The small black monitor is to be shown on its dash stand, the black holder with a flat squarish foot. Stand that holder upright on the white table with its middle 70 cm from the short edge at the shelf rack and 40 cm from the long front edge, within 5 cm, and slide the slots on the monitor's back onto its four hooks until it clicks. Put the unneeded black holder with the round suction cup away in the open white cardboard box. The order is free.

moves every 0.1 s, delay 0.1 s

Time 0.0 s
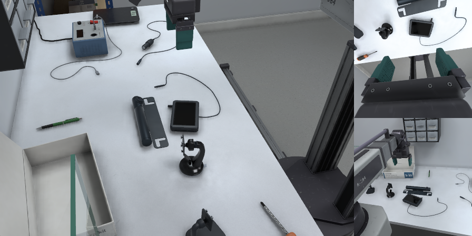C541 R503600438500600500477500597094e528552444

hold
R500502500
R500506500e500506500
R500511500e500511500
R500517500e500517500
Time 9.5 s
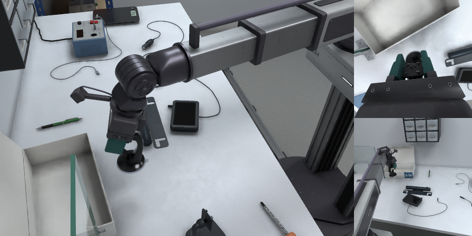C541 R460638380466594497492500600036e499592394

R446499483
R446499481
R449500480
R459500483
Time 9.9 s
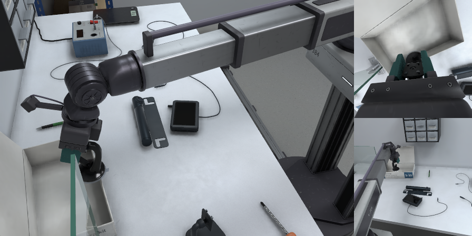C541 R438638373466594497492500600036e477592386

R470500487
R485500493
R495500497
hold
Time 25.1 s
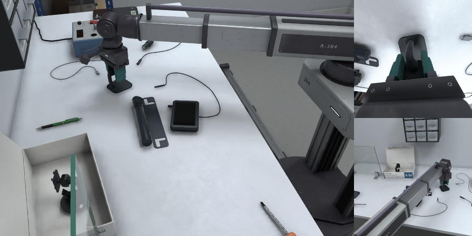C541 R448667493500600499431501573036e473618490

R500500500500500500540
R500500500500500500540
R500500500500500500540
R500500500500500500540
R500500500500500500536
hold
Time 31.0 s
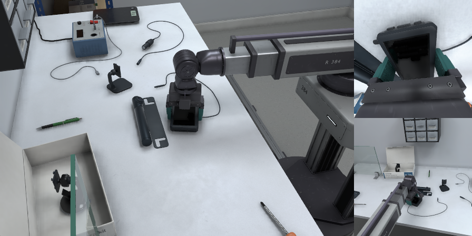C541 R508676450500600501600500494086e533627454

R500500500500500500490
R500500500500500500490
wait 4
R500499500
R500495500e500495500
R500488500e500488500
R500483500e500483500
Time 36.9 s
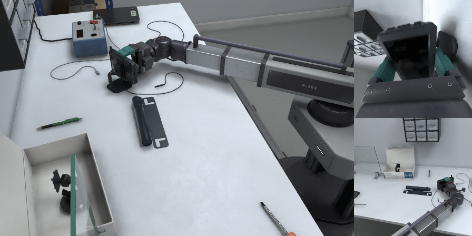C541 R453659498427500432500600500086e511659521

hold
hold
R497500500
R494500501
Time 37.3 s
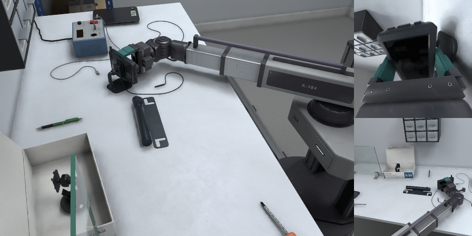C541 R452659498427500432500600500086e511659521

R494500500
R498499499
R500499498
R500500498
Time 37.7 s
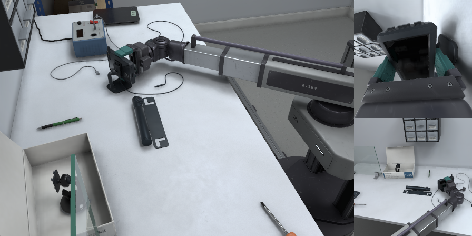C541 R451659497427500432500600500086e510659521

R500500498
R500500498
R500500498
R500500498
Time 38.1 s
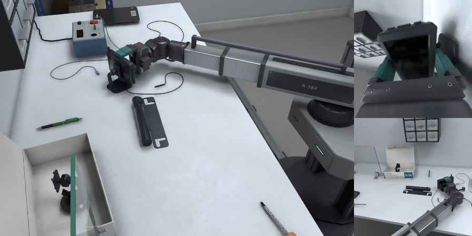C541 R451659497427500432500600500086e510659520

R500499498
hold
R499499499
R499499498499500501500
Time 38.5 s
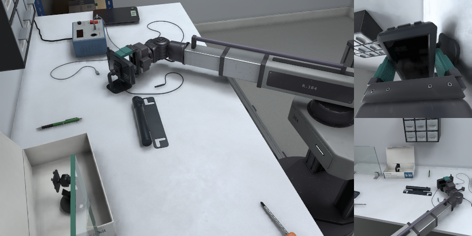C541 R451659496427500432500600500086e509659520

R499500498500500500500
R499501499
R498500499
R498500498
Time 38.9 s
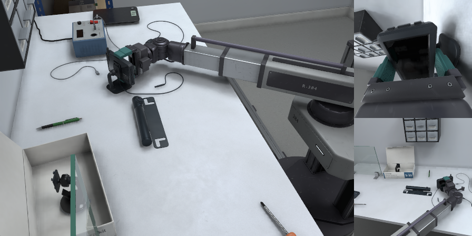C541 R450659495427500432500600500086e509659519

hold
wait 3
R500501500
R500502500
R500503500e500504500
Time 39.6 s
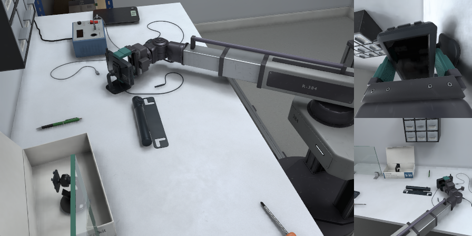C541 R450659495427500432500600500086e509659519

R500504500e500505500
R500505500e500505500
R500504500e500504500
R500502500e500502500
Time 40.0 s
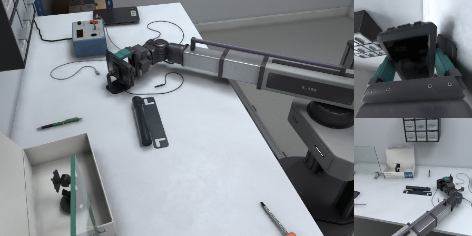C541 R450660495427499432500600500086e509661519

Re500501500
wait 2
R500501500
R500499500
R500497500
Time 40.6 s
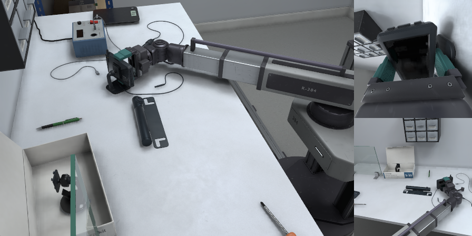C541 R450660495427499432500600500086e509660519

R500497500
hold
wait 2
R500501500
R500502500
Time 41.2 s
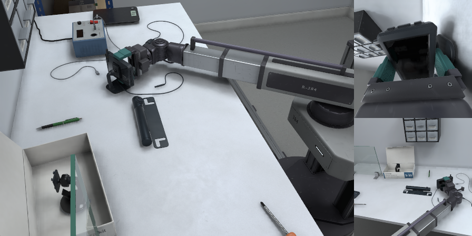C541 R450660495427500432500600500086e509660519

hold
hold
R500500500500500501510
R500500500500500501504
hold
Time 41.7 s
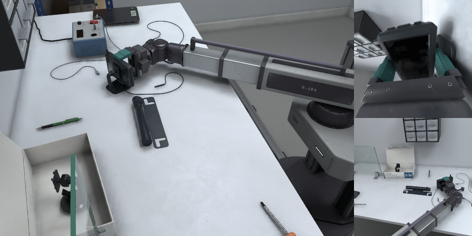C541 R450660495427500432499600500086e509660519

hold
hold
hold
hold
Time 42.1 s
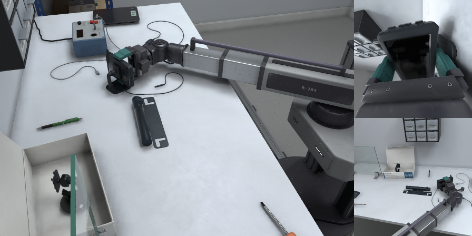C541 R450660495427500432499600500090e509660519

hold
R502500502
R506500506
R512500511
R517500516
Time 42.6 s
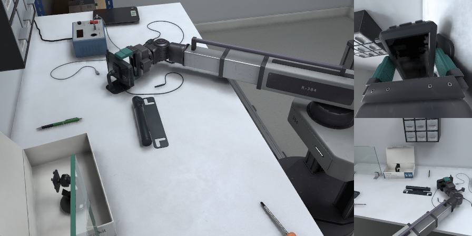C541 R452660498427500432499600500090e511660521

R523500522
R527500526
R525500523
R519500518500500499500
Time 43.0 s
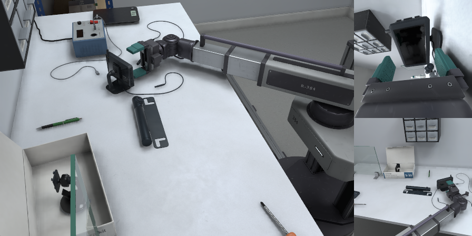C541 R462660507427500432499600500090e520660529

R510501510
hold
R500500500500500500500
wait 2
R500498500
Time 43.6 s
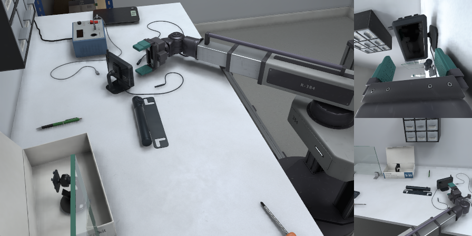C541 R465660510427500432500600500090e523660531

R500492500e500493500
R500484500e500485500
R500477500e500479500
R500472500e500477500
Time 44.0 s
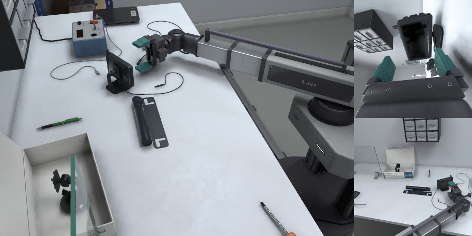C541 R465655510427500432500600500090e523655531

R500470500e500477500
R500472500e500477500
R500474500e500477500
R500474500e500477500
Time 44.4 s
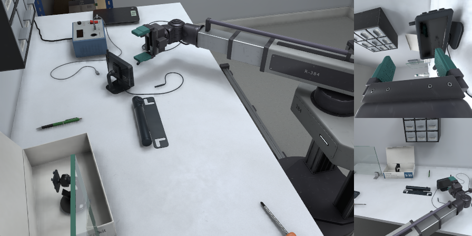C541 R465644510427498432499600499090e523645531

R500474500e500477500
R500479500e500477500
R500486500e500483500
hold
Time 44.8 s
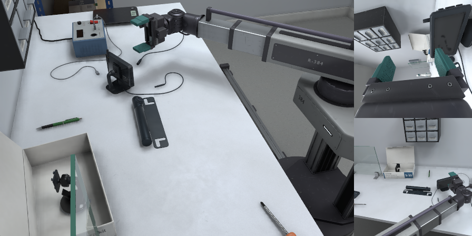C541 R465635510427500432500600500090e523635531

hold
hold
hold
hold
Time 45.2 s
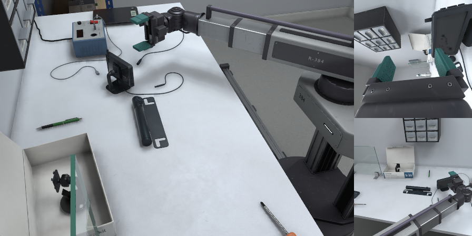C541 R465635510427500432500600500090e523635531

hold
hold
hold
hold
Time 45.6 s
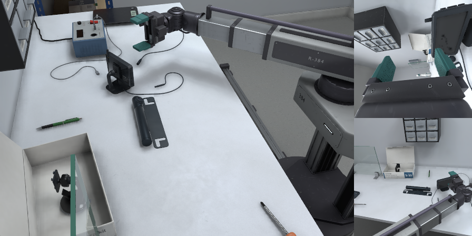C541 R465635510427500432500600500090e523635531

hold
hold
hold
hold
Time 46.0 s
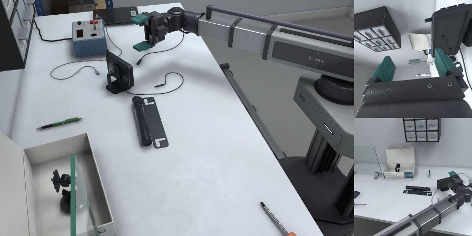C541 R465635510427500432500600500090e523635531

done
